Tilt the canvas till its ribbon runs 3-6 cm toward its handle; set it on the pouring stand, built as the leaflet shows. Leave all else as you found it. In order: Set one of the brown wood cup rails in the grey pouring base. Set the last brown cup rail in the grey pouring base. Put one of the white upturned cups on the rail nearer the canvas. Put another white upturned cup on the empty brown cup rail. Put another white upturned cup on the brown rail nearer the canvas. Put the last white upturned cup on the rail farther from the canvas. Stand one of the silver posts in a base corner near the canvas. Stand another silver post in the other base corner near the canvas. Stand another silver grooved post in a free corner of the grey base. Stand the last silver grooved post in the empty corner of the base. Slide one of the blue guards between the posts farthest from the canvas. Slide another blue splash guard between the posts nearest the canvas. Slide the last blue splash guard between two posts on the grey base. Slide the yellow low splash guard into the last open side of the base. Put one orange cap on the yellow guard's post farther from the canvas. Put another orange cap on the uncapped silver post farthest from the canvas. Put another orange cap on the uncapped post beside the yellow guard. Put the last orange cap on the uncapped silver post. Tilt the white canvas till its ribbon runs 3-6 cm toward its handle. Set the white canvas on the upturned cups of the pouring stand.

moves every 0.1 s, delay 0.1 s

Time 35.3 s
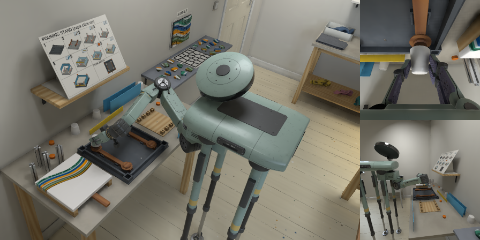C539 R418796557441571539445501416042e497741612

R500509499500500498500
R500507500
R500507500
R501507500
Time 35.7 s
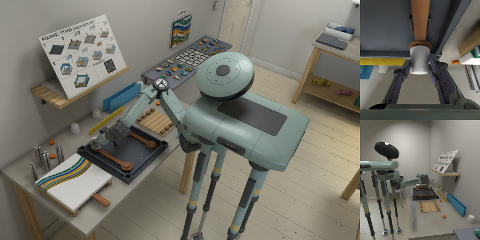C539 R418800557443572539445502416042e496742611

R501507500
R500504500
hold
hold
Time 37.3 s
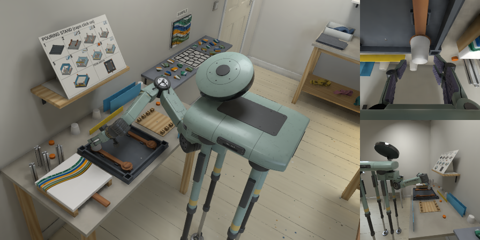C539 R418794557443572539445502416064e497739611

R490481516499502501500
R489490526499503501500
R490498537500504501500
R492504546500505501500
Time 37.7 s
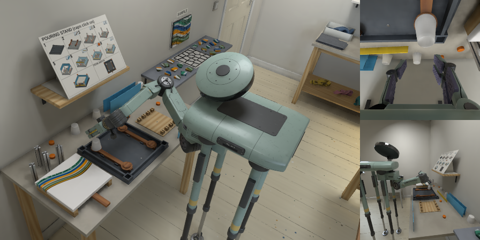C539 R413787566444573540442500419064e501738613

R495508551500505500500
R496509552501505500500
R496509551501505501500
R495509552501505501500e519512511
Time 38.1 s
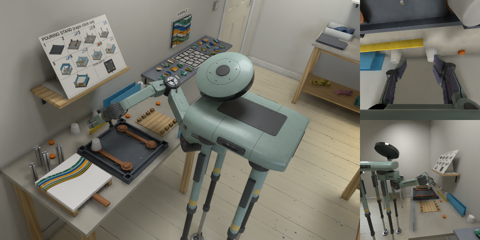C539 R410790588447572545436500423064e510741619

R494508553500505500500e515513509
R493508553500505500500
R493509553501505501500
R492509551501505501500
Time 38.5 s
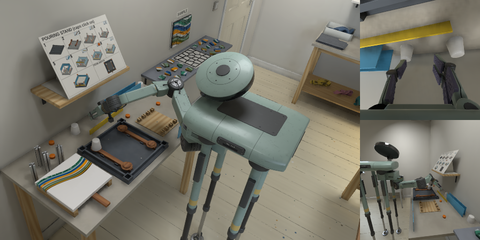C539 R407794611451572549430500429064e517746623

R492510545501504501500
R493512535501503501500
R495513524
R497512511500501501500
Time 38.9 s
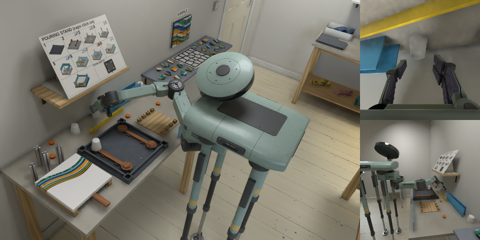C539 R403799629453571552426500433063e518750624

R499509504
hold
R500501499
hold
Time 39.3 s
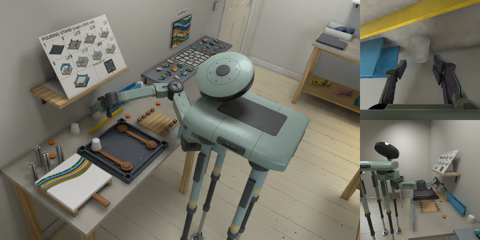C539 R403802631453571553426500433064e518752625

hold
R500504500
R500509500
R500513499
R500515499
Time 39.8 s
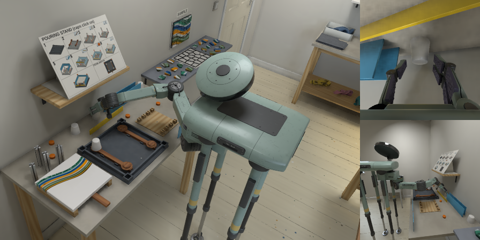C539 R403804631453571552426500433063e518753625

R500513500
R500509500
hold
R500501500
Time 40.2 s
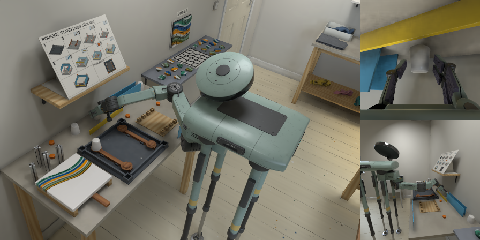C539 R403809631453571553426500433064e518755625

R500500500500500500478
hold
hold
hold
